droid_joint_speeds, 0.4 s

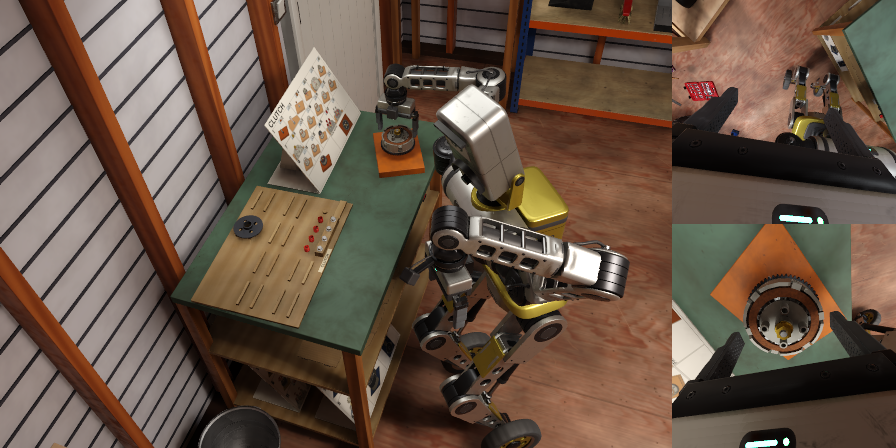R joints 85 139 -89 107 93 -87 99, 69 -602 117, -1 1 -100, -75 66 1, 110. L joints 7 143 28 94 -30 109 -154, 283 287 466, 0 0 -100, 0 -100 0, 110. Torso joints 366. Base. Camera 595 954 1527, -12 -65 -75, -95 28 -10

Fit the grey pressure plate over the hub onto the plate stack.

[-0.06, 0.00, 0.23, -0.01, 0.10, -0.17, 0.00, 0.00, 0.00, 0.00, 0.00, 0.00, 0.00, 0.00, 0.00, 0.00, 0.000, 0.000, 0.000, 0.000]
